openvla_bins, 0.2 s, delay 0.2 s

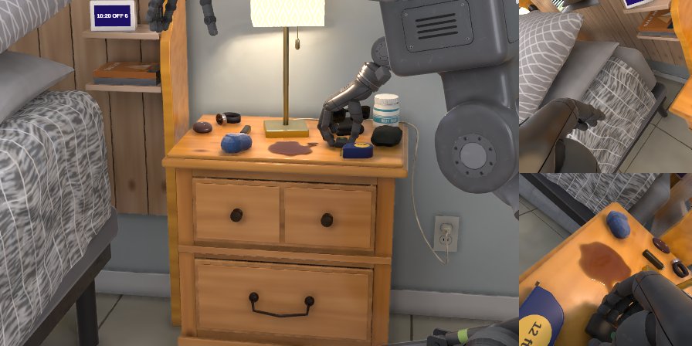R 183 -75 1955, 1 95 31, -100 -2 9, 28, tips 15 24 124, 21 68 125, 4 66 126, -12 68 121, -28 63 109. L -137 -276 1637, 1 95 31, 85 16 -51, 96, tips 15 12 123, 21 -106 124, 4 -106 125, -13 -107 122, -28 -104 102. Camera 549, 0 -95 -31

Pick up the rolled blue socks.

128 128 128 128 128 128 164 128 120 128 128 137 128 128 136 127 128 136 129 126 140 128 128 128 128 128 128 128 255 128 128 128 128 128 128 128 128 128 128 128 128 128 128 128
